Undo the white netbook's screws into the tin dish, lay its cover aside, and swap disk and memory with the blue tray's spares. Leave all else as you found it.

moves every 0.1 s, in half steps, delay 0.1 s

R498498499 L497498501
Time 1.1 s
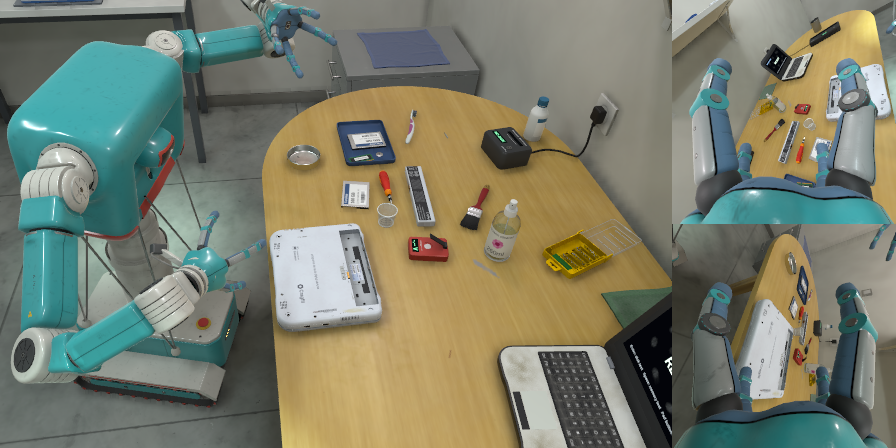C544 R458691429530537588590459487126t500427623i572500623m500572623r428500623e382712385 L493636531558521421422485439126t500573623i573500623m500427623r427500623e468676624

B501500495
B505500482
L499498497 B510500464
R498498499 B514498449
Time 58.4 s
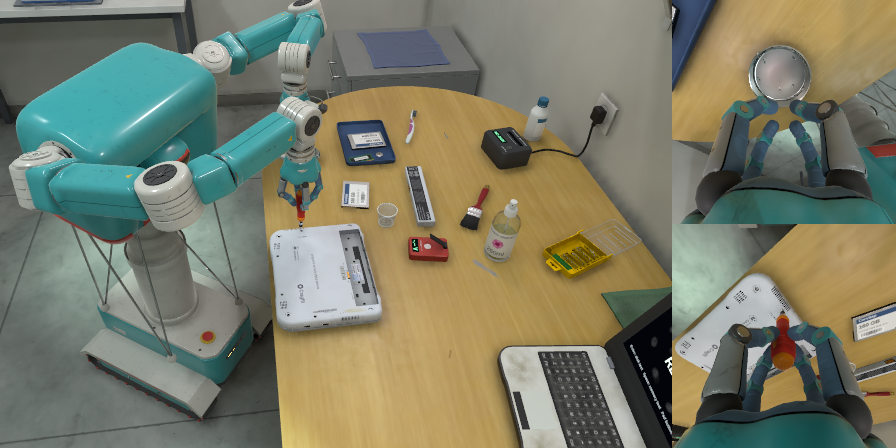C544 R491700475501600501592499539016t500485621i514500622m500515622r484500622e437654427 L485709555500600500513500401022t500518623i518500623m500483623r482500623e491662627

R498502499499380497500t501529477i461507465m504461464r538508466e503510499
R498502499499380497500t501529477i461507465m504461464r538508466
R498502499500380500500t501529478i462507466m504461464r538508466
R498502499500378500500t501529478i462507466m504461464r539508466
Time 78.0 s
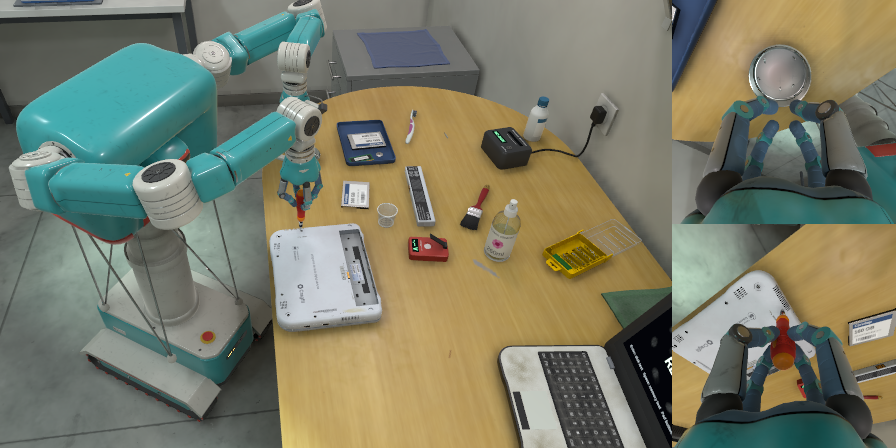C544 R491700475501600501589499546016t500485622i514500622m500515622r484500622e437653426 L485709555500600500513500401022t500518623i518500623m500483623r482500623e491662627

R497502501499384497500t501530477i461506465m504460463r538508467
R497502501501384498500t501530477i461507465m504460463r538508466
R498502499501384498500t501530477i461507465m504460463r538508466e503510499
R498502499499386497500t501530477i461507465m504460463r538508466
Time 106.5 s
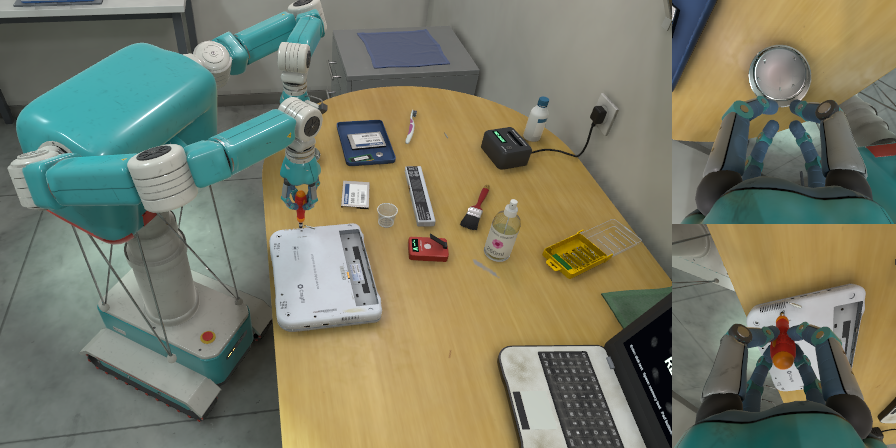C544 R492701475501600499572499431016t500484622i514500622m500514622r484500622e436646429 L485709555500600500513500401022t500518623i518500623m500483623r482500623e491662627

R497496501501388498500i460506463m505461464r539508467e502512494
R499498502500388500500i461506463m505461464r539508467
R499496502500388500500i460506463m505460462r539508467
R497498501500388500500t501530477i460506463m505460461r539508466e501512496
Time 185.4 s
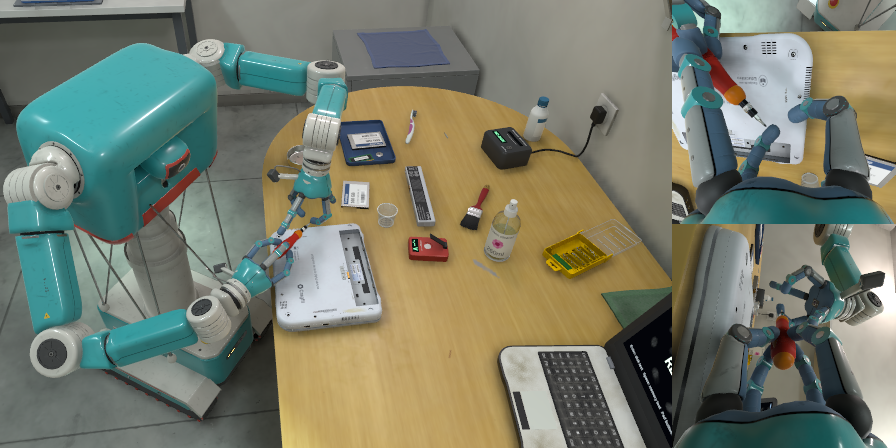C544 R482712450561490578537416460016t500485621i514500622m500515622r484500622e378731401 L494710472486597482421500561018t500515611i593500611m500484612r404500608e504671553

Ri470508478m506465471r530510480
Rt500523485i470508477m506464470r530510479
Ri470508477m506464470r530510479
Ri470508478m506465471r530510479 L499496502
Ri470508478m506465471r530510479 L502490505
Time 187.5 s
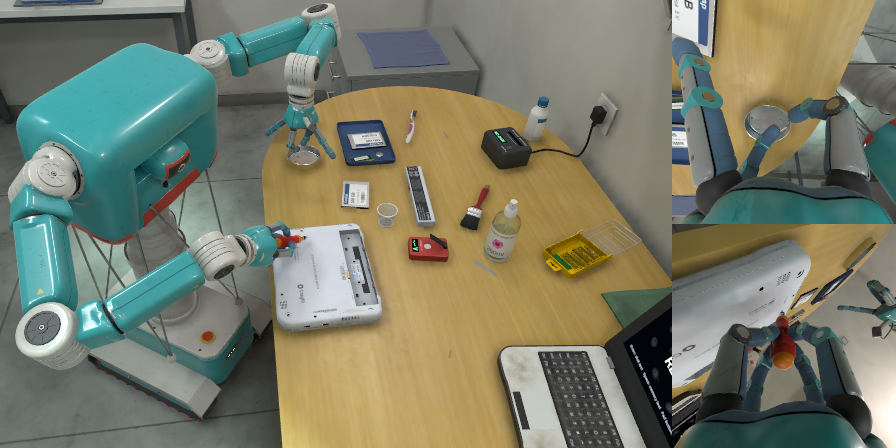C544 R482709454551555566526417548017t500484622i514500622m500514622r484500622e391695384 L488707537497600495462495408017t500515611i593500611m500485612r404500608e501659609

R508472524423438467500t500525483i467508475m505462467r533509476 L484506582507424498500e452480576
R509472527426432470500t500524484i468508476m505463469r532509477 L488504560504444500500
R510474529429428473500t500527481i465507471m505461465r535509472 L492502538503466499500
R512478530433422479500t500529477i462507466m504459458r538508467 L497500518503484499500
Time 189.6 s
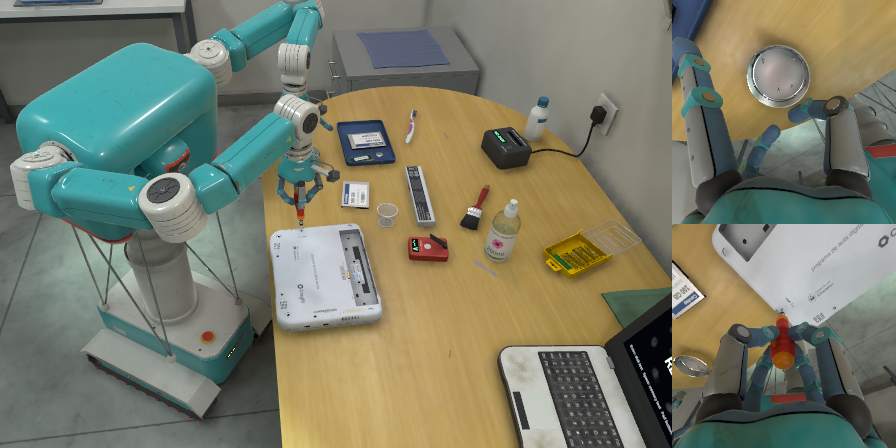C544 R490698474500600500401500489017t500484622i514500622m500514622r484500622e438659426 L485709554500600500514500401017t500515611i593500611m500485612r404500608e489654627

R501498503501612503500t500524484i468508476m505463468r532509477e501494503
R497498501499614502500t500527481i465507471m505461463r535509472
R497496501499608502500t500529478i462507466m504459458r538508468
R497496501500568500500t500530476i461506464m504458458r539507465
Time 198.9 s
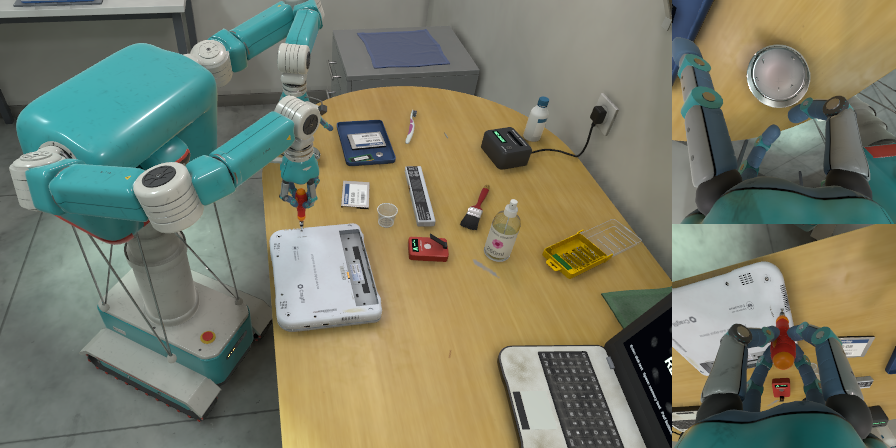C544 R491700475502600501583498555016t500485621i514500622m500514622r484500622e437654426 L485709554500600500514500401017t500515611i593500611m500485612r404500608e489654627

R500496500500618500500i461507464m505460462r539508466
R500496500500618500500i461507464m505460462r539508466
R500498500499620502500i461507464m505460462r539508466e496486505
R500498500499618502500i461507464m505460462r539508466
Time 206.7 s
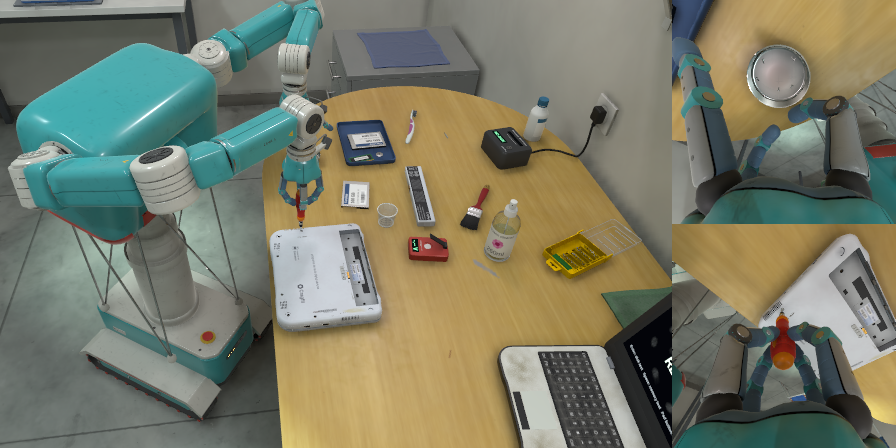C544 R492699475499600498503498400016t500484621i514500622m500514622r484500622e436646429 L485709554500600500514500401017t500515611i593500611m500485612r404500608e489654627

Ri462507465m505460462r539509467
R497498501500502500500t500524484i467509474m506465472r533510476
Rt500522486i470509478m506468476r529510480
Ri470509478m506466472r530510480
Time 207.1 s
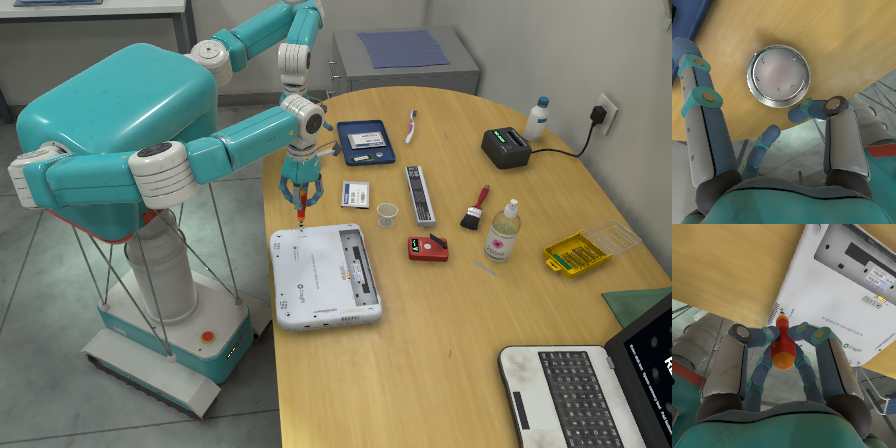C544 R492699474499600498477498403017t500484621i514500622m500515622r484500622e436645430 L485709554500600500514500401017t500515611i593500611m500485612r404500608e489654627

Ri470509478m505464469r530510480
R499498502i470508478m505464470r530510480
R500502500i470508478m505464470r530510480
R500506500i470508478m505464470r530510480
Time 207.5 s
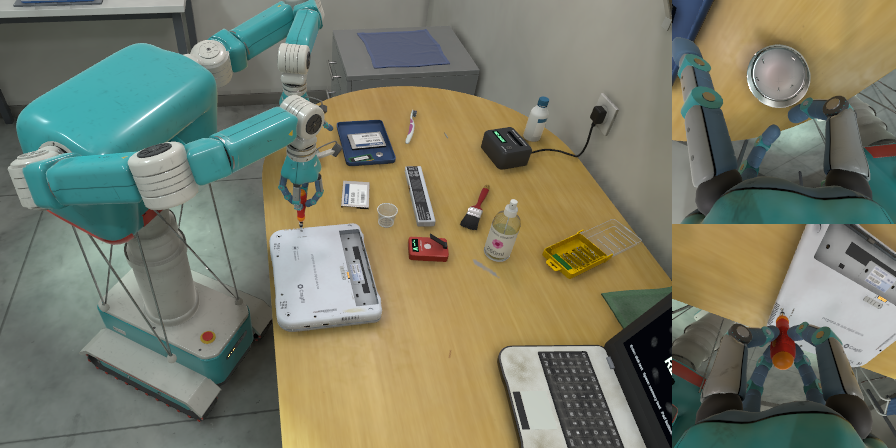C544 R492700474499600498477498403017t500484622i514500622m500514622r483500622e436645430 L485709554500600500514500401017t500515611i593500611m500485612r404500608e489654627

R499506502500486500500i470508478m505464469r530510479
R499506502500442500500t500525483i467508474m505462466r533509476
R499506502500402500500t500528480i464507469m504460460r536508471
R499506502500384500500t500530477i461506465m504458457r539507467e500512494
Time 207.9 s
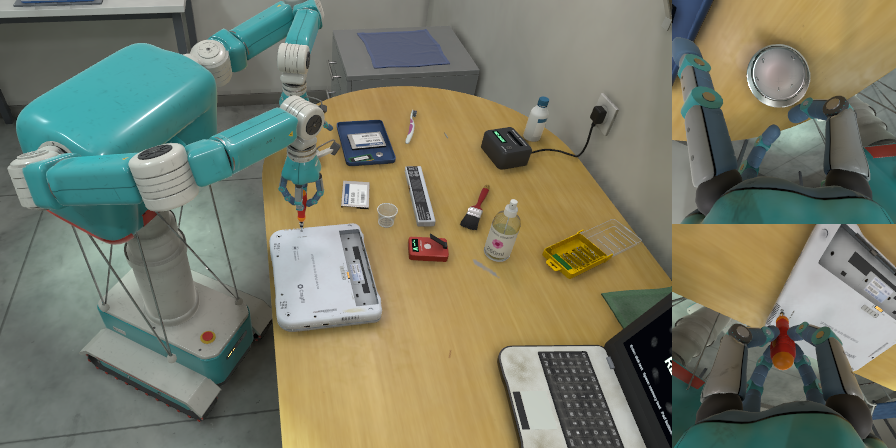C544 R492700474500600498494498400017t500484622i514500622m500514622r484500622e436646429 L485709554500600500514500401017t500515611i593500611m500485612r404500608e489654627

R499506502500382500500t500530476i461506464m504459460r539507466
R497504501500380500500i461506464m505461464r539507466
R497504501501378498500i461506464m505462465r539507466
R497504501501380498500t500530477i461506464m505461464r539507466
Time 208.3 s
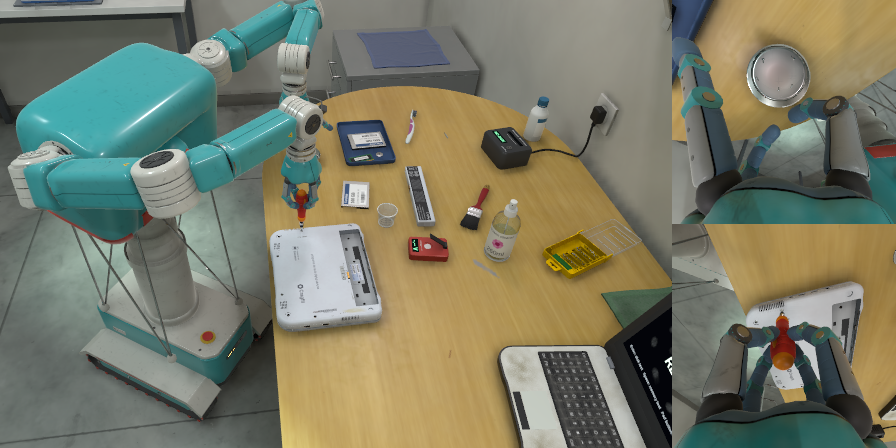C544 R492700475501600498572498430016t500485621i514500622m500514622r484500622e437649428 L485709554500600500514500401017t500515611i593500611m500485612r404500608e489654627

R497504503498382499500i461507464m505460463r539507466e501512496
R497504503498380499500i461507464m505460463r539508466
R497504501500378500500i461507464m505461463r539508466
R498504499500380500500i461507464m505461464r539508466
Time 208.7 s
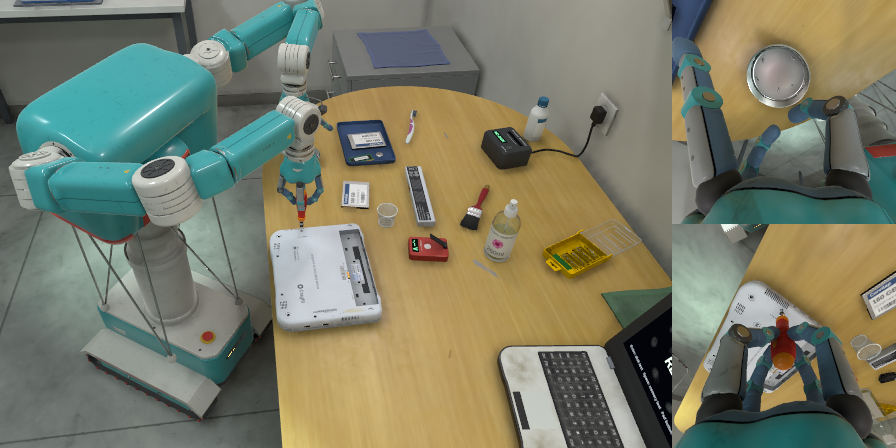C544 R492700476502600500599498510016t500485621i514500622m500515622r484500622e437652427 L485709554500600500514500401017t500515611i593500611m500485612r404500608e489654627

R496504500501382498500i461507464m505461464r539508466e502514494
R496504500501382498500i461507464m505461463r539508466
R496504499501380498500i461507464m505460463r539508466
R498504499500380500500i461507464m505461463r539508466e504510501
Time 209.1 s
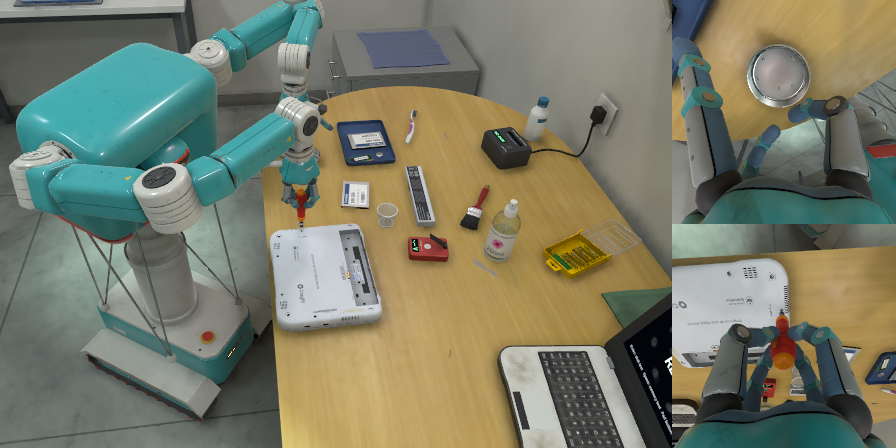C544 R491700476502600502556497583016t500485621i514500622m500515622r484500622e437655426 L485709554500600500514500401017t500515611i593500611m500485612r404500608e489654627

R498504499498380499500i461507464m505461464r539508466
R498504499499380497500i461507464m505461464r539508466
R498504499501380498500i461507464m505461463r539508466
R499504497500380500500i461507464m505461463r539508466
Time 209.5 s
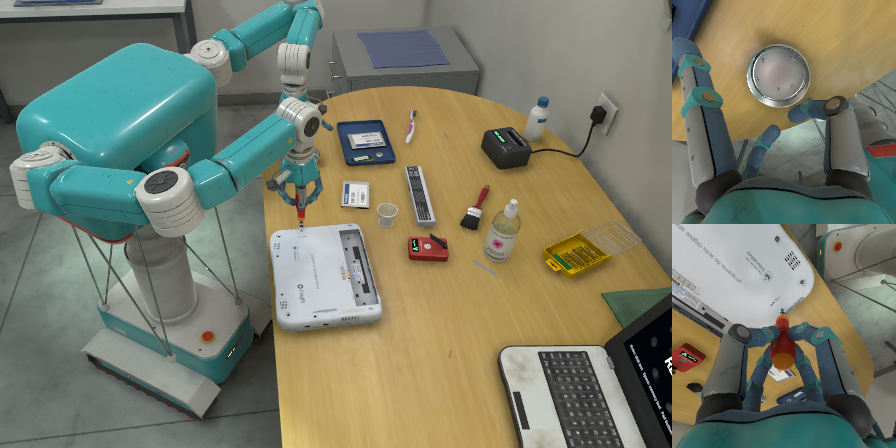C544 R491700475500600502473498596016t500485621i514500622m500515622r484500622e438657426 L485709554500600500514500401017t500515611i593500611m500485612r404500608e489654627

R499504497500380500500i461507464m505461463r539508466e503508503
R499504497500380500500i461507464m505461463r539508465
R500504500501380498500i461507464m505461463r539508465
R500504500501380498500i461507464m505461463r539508465
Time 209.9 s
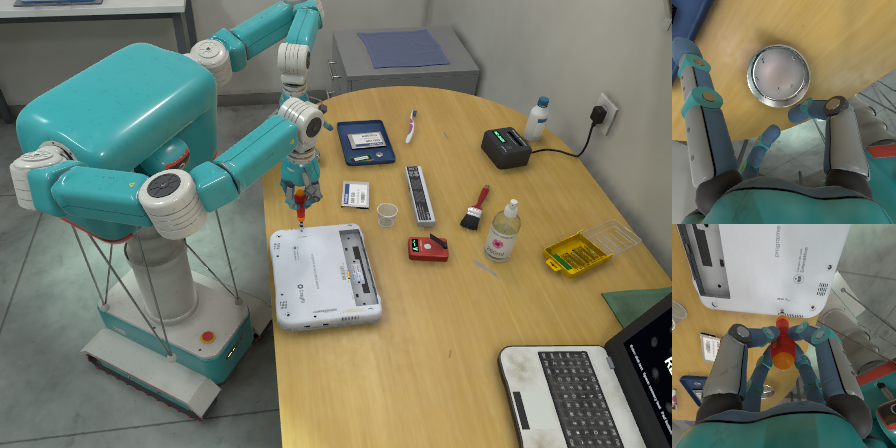C544 R491700475498600501409498541016t500485621i514500622m500515622r484500622e438659427 L485709554500600500514500401017t500515611i593500611m500485612r404500608e489654627

R500504500500394500500i461507465m505461464r539508466e501506503
R500504500500438500500i461507465m505461464r539508466
R500504500500478500500i461507464m505461463r539508465
Ri461507464m505461463r539508465
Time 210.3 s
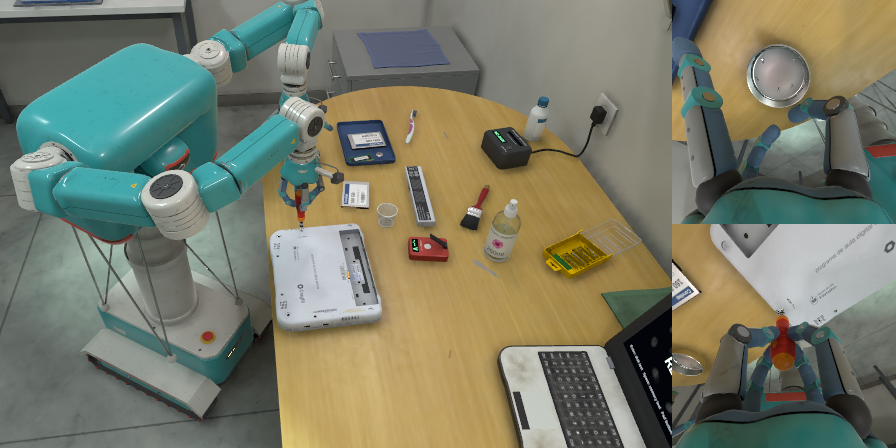C544 R491700475498600500404498474016t500485621i514500622m500515622r484500622e439660427 L485709554500600500514500401017t500515611i593500611m500485612r404500608e489654627

Ri461507464m505461463r539508465
R497502501t500529478i461507465m505461464r539508466
R497498501i461507465m505461464r539508466
R498494499500514500500i461507465m505460463r539508466
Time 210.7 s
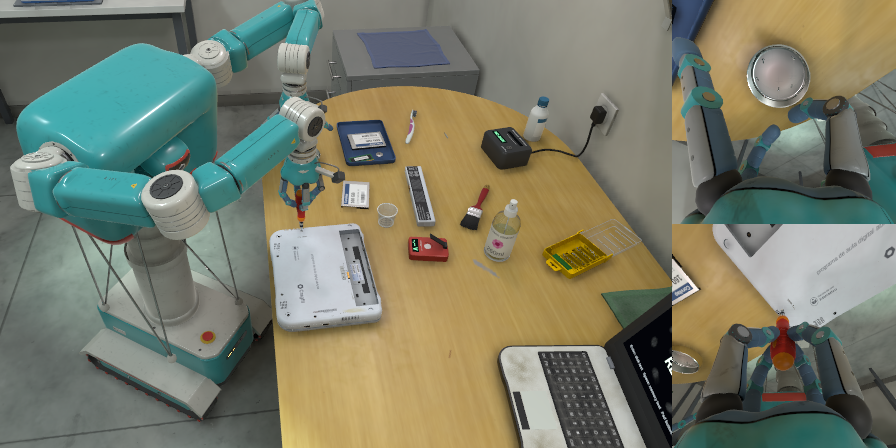C544 R491700475498600500404498472016t500485621i514500622m500515622r484500622e439660427 L485709554500600500514500401017t500515611i593500611m500485612r404500608e489654627

R497494501500556500500i461507464m504460462r539508466
R497494501500596500500i462507465m505461463r539508466
R497496501499614502500t500524484i467509474m506466473r533510475e497490497
R497496503499618502500t500525483i466508473m505465471r534509474
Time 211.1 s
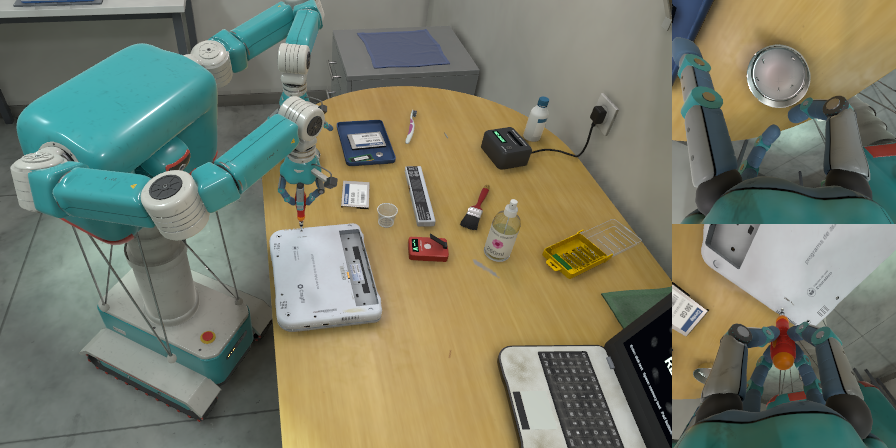C544 R491700475498600501400498510016t500485621i514500622m500514622r484500622e439659427 L485709554500600500514500401017t500515611i593500611m500485612r404500608e489654627

R497496503499618502500t500528479i463507467m504460461r537508469
R499498504499618502500t500530477i461507464m504458455r539508466
R499498502499618502500i461507464m504459459r539508466e495486496
R499496502497618501500i461507464m505461464r539508466
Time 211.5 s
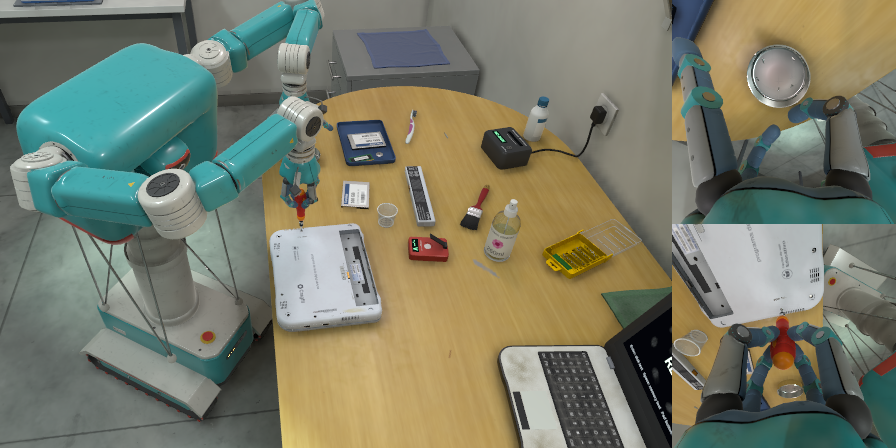C544 R491700475499600502444497583016t500484622i514500622m500514622r484500622e438658426 L485709554500600500514500401017t500515611i593500611m500485612r404500608e489654627

R499496502498618499500i461507464m505462465r539508466
R499498502500618500500i461507464m505461463r539508466
R501496503500618500500i461507464m504460461r539508465
R501496503499618502500i461507464m504460461r539508465e497488503
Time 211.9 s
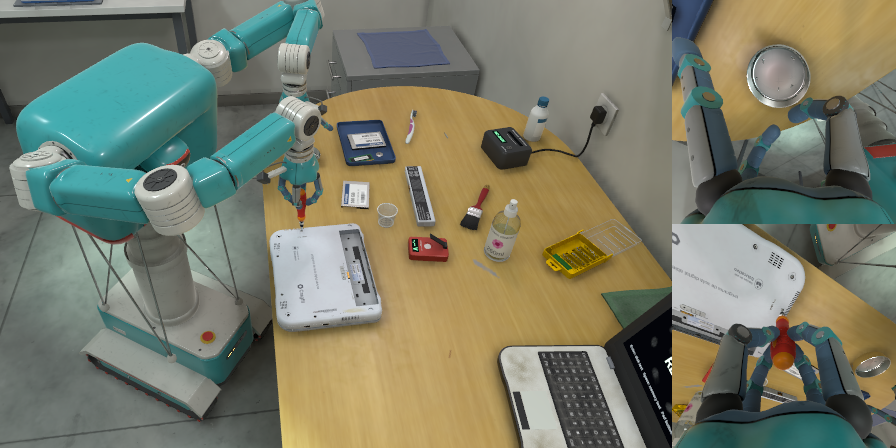C544 R491700475501600502526498596016t500484621i514500622m500514622r484500622e437655426 L485709554500600500514500401017t500515611i593500611m500485612r404500608e489654627

R501498503499618502500i461507465m505460463r539508466
R500498500500618500500i461507464m505461463r539508466e499484504
R500496500500618500500i461507465m505461463r539508466
R500496500500618500500i461507464m504460462r539508465
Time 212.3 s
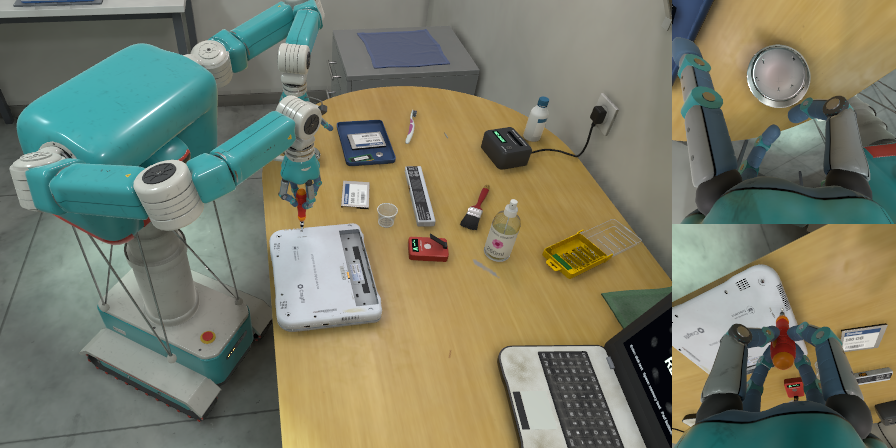C544 R492700475502600500591498542016t500484621i514500622m500514622r484500622e437653427 L485709554500600500514500401017t500515611i593500611m500485612r404500608e489654627

R500498500499618502500i461507464m504460462r539508466e496486505
R500498500499618502500i461507464m504460462r539508465
R498496499500618500500i461507465m505461463r539508466
R498496499500618500500i461507465m505461463r539508466
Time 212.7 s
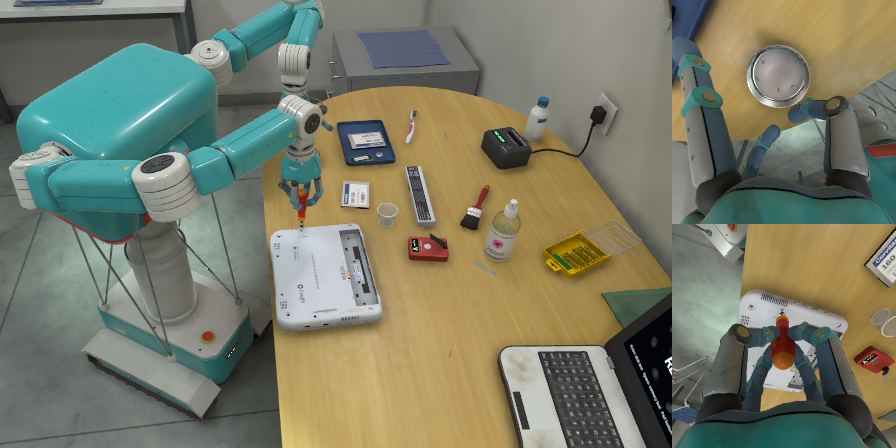C544 R492700475501600498590498457016t500484621i514500622m500514622r484500622e437649428 L485710554500600500514500401017t500515611i593500611m500485612r404500608e489654627

R499498497500618500500i461507464m504460462r539508465e499482508
R498498499499618502500i461507464m504460462r539508466
R498498499500618500500i461507465m504460463r539508466
R496502499500604500500i461507465m505461463r539508466
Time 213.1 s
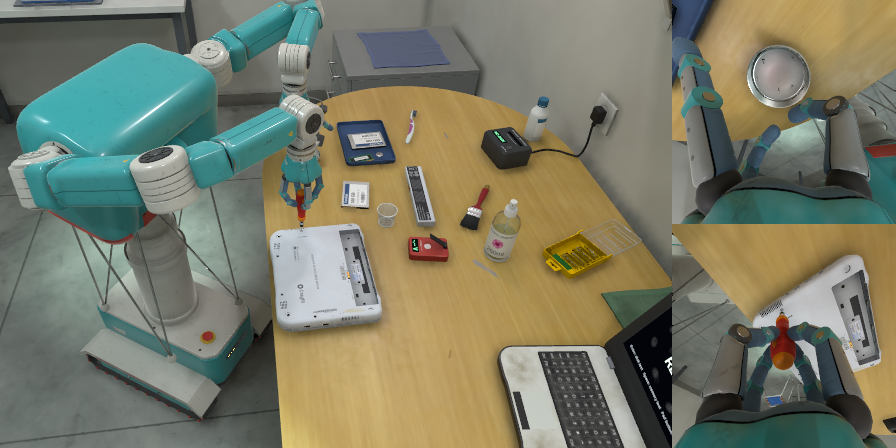C544 R492699475500600498525498403016t500484621i514500622m500514622r484500622e436646429 L485709554500600500514500401017t500515611i593500611m500485612r404500608e489654627

R498504499500560500500t500529478i461507465m504460463r539508466
R497506501500506500500t500527481i464508470m505463468r536509471
R499506502500444500500t500524484i468509475m506466473r532510476e503508499
R499506502500400500500t500527481i464508470m505463467r536509472
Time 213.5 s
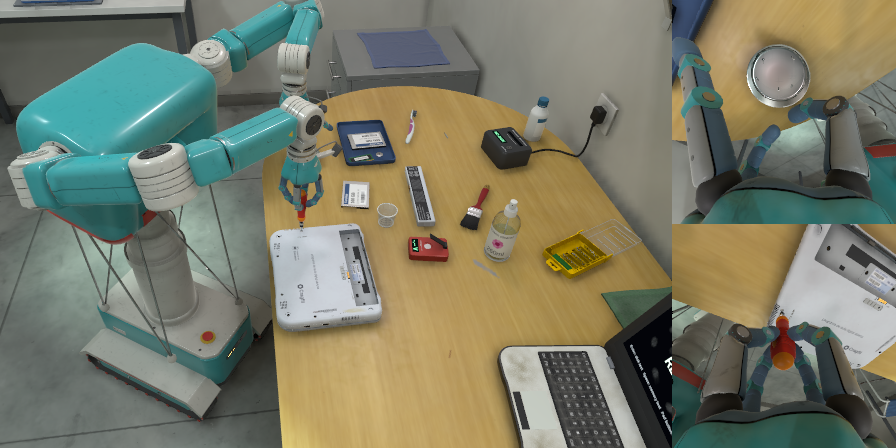C544 R492700474500600498480498402016t500484621i514500622m500514622r484500622e436646429 L485709554500600500514500401017t500515611i593500611m500485612r404500608e489654627

R499506502500384500500t500529478i461507465m504459458r539508467
R499506502500378500500t500530477i461507464m504459458r539508466e502514494
R499504502500378500500i461507464m504460463r539508466
R497504501501380498500i461507464m505462465r539508466
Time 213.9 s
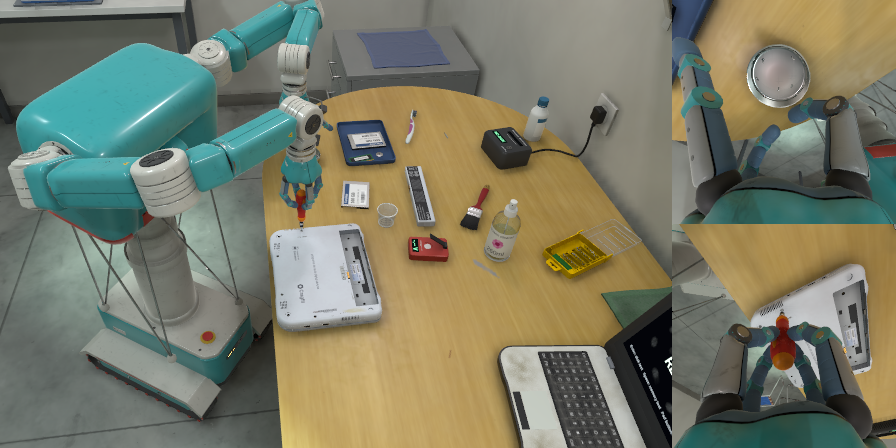C544 R492700475501600498555498416016t500484621i514500622m500514622r484500622e436648429 L485709554500600500514500401017t500515611i593500611m500485612r404500608e489654627

R497504501501378498500i461507464m505461464r539508466
R497504501498380499500i461507464m504460462r539508466
R497504503498378499500i461507464m504460462r539508466e501512496
R497504503501378498500i461507464m505461463r539508466
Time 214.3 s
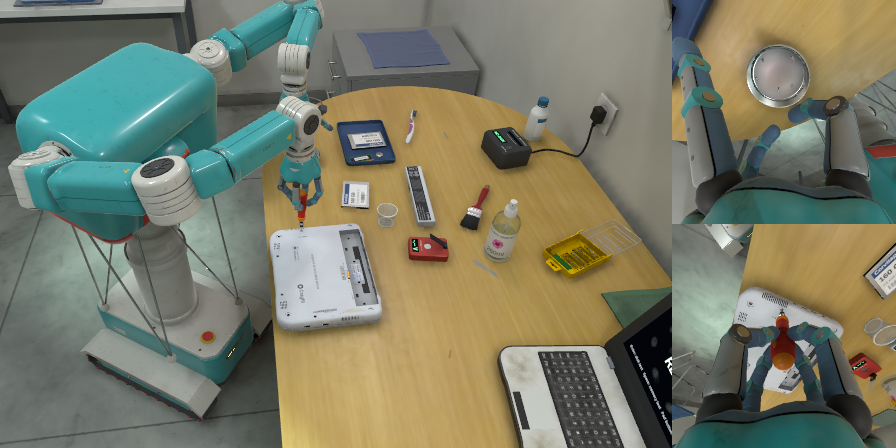C544 R492700475502600499599498488016t500485621i514500622m500514622r484500622e437651427 L485709554500600500514500401017t500515611i593500611m500485612r404500608e489654627

R498504499501378498500i461507465m505461464r539508466
R498504499500380500500i461507464m505461463r539508466
R497504501500378500500i461507464m504460462r539508465e503514499
R497504501501378498500i461507465m504460463r539508466
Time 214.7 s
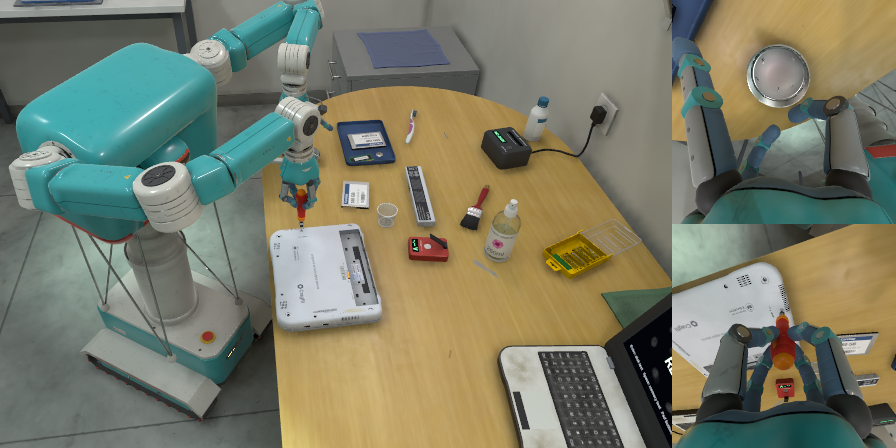C544 R491700476502600502573498568016t500485621i514500622m500514622r484500622e437654426 L485709554500600500514500401017t500515611i593500611m500485612r404500608e489654627

R496504499501378498500i461507464m505461463r539508466
R496504499499378497500i461507464m505461463r539508466
R498504499501378498500i461507465m505461463r539508466e501510498
R499504497500378500500i461507465m504460463r539508466
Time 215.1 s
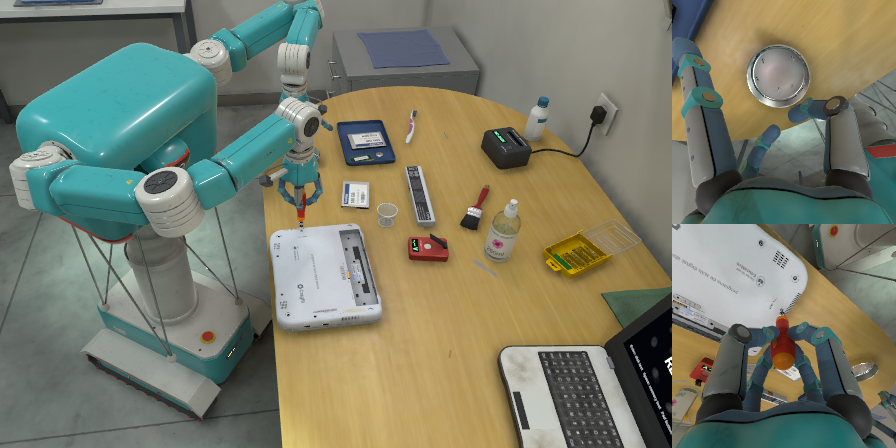C544 R491700475501600502495498600016t500485621i514500622m500514622r484500622e438657426 L485709554500600500514500401017t500515611i593500611m500485612r404500608e489654627

R499504497500378500500i461507465m504460463r539508466
R498504499501378498500i461507464m505461463r539508465
R501504498501378498500i461507465m505461463r539508466
R501504498500378500500i461507465m505461463r539508466e504508506
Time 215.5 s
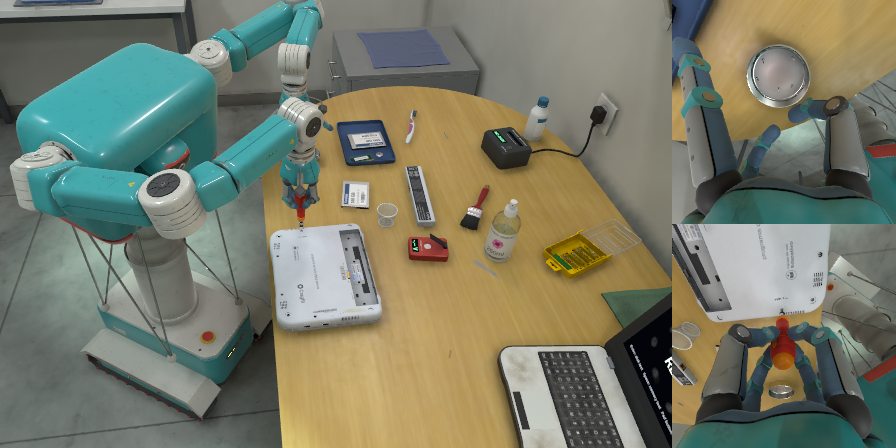C544 R491700475498600502420498560016t500485621i514500622m500514622r484500622e438658426 L485709554500600500514500401017t500515611i593500611m500485612r404500608e489654627

R500504500500378500500t500529478i461507465m505461463r539508466
R500504500501392498500i461507465m505461463r539508466
R500504500501436498500i461507465m504460463r539508466
Ri461507465m504460463r539508466
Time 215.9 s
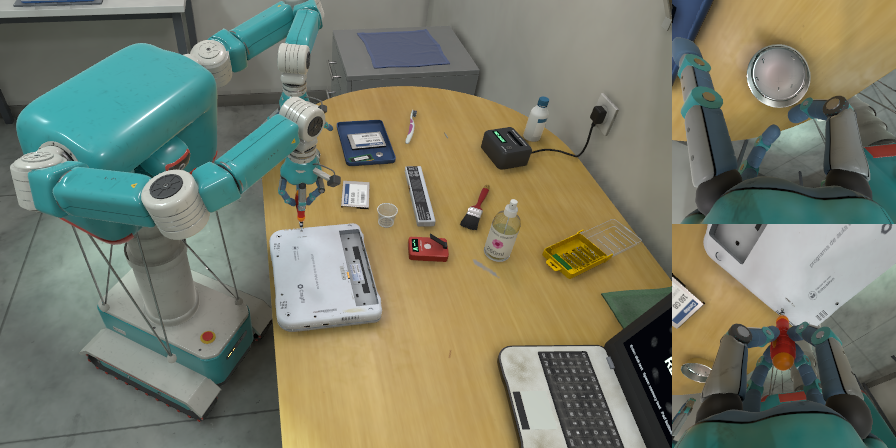C544 R491700475498600500402498481016t500484621i514500622m500514622r484500622e439660427 L485709554500600500514500401017t500515611i593500611m500485612r404500608e489654627

Ri461507465m504461463r539508466
Ri461507465m504461463r539508466
Ri461507465m505461464r539508466
Ri461507465m505461463r539508466
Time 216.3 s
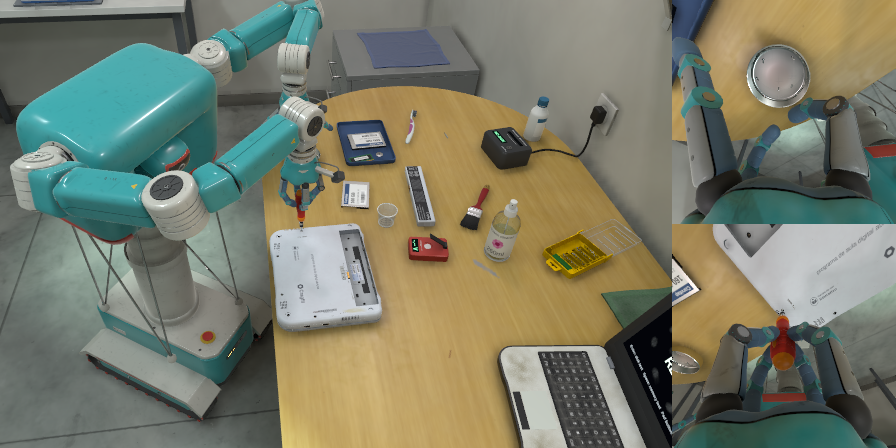C544 R491700475498600500404498472016t500484621i514500622m500514622r484500622e439660427 L485709554500600500514500401017t500515611i593500611m500485612r404500608e489654627

Ri461507465m504460463r539508466
Ri461507465m504460463r539508466
R498502499i461507465m505461463r539508466
R498498499i461507465m505461464r539508466
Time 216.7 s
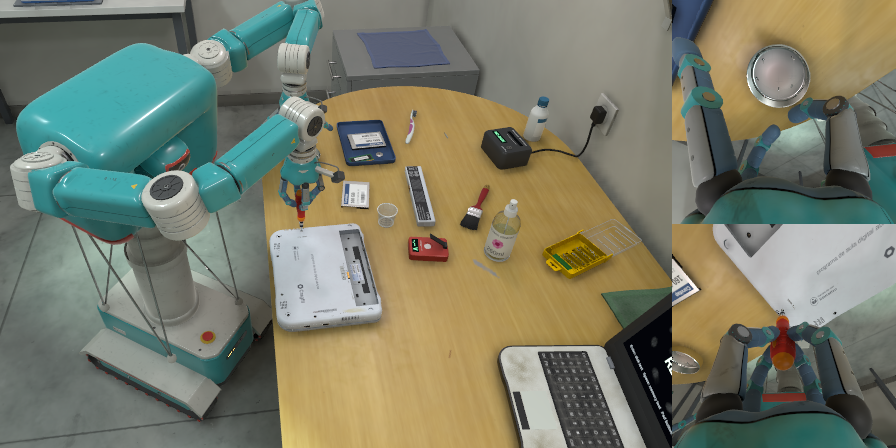C544 R491700475498600500404498472016t500484621i514500622m500514622r484500622e439660427 L485709554500600500514500401017t500515611i593500611m500485612r404500608e489654627

R497494501500512500500i461507465m504460463r539508466
R497494501500556500500i461507465m504460462r539508466e497490497
R497494501499596502500t500527481i464508470m505463467r536509471
R497496501499614502500t500524485i469508477m506467475r531509478
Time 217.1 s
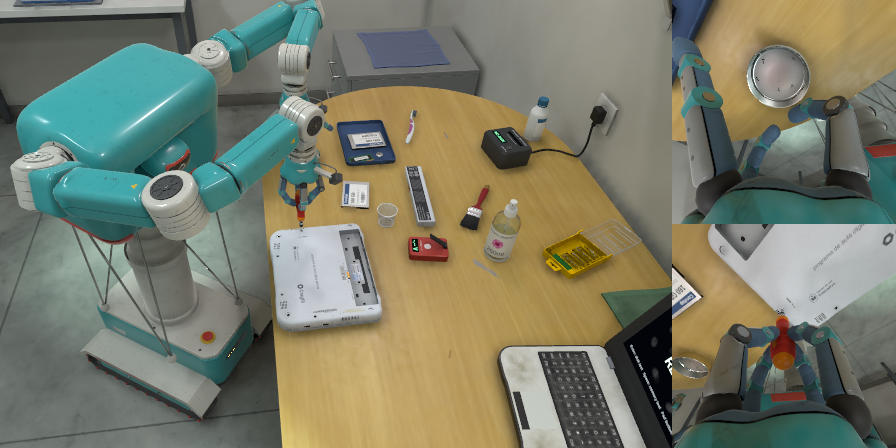C544 R491700475498600500401498490016t500484621i514500622m500514622r484500622e439659427 L485709554500600500514500401017t500515611i593500611m500485612r404500608e489654627

R497498503499616502500t500526482i466508472m505464469r534509474
R497498503500616500500t500529479i463507467m504459459r538508469e496488494
R499496504500620500500t500530476i461507464m504457454r539508466
R499496502499618502500i461507464m504459460r539508466
